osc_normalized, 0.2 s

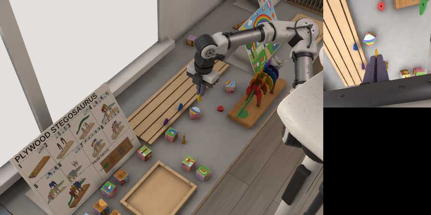R 617 99 178, 1 1 -100, -96 -27 -1, 3. Base. Camera -103 800 1232, 53 -38 -75, -59 -81 -1

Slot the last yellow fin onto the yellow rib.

[-0.082, -0.281, 0.106, 0.000, 0.000, 0.000, 1.00, 0.000, 0.000, 0.000]
